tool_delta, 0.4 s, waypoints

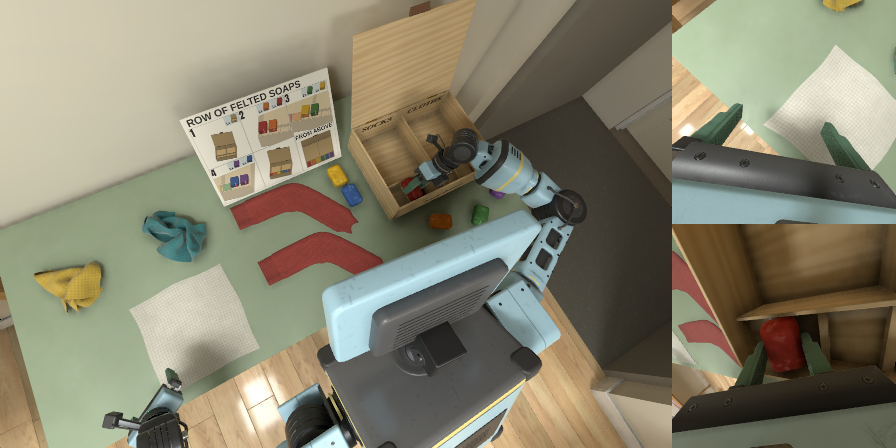R 338 951 426, -37 91 -20, 80 42 42, 47. L -336 930 -144, -44 86 26, 51 0 86, 110. Base. Camera 1868, 10 95 30, 99 -10 0

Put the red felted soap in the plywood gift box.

R500497495500500500497 L500499500 B500500500
